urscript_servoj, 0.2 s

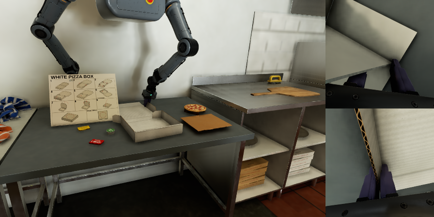R joints -38 6 -8 94 2 -32 16, 217 -223 19, 40 4 -92, 11 99 10, 10. L joints 52 26 -115 66 -60 -17 47, 313 292 34, -25 26 -93, 97 4 -24, 43. Torso joints 680. Base. Camera -1005 526 461, 76 -57 -31, -59 -81 2
servoj([-0.6696, 0.1059, -0.1333, 1.6478, 0.0304, -0.5591, 0.2835]) # right
rq_move(228) # right
servoj([0.9135, 0.4586, -2.0098, 1.1593, -1.0549, -0.2893, 0.8232]) # left
rq_move(138) # left
set_torso([0.680])
set_base([0.000, 0.000, 0.0000])

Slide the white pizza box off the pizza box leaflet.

servoj([-0.6659, 0.1216, -0.1353, 1.6210, 0.1285, -0.5753, 0.2264]) # right
rq_move(254) # right
servoj([0.9125, 0.4636, -2.0444, 1.1416, -1.0624, -0.3284, 0.7993]) # left
rq_move(146) # left
set_base([0.000, 0.000, -0.0001])
